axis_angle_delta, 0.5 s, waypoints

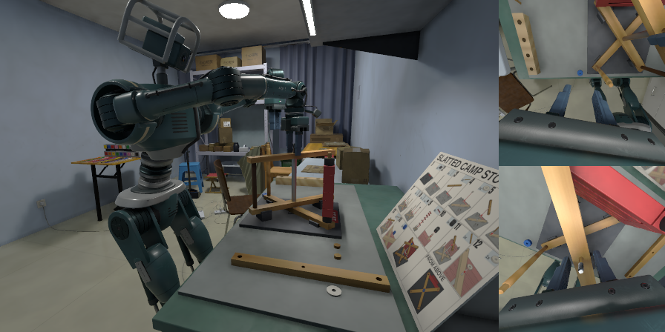R 487 99 254, -1 -1 -100, 66 -76 1, 43. L 381 279 336, 0 0 -100, -24 -97 0, 41. Base. Camera 607 -764 375, -31 93 -19, 95 31 -3

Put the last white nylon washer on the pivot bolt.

right position: -2.2 -6.0 3.0; rotation: 0.10 -0.18 -0.98 13.1
left position: 0.0 0.0 0.0
base: 0.0 0.0 0.0
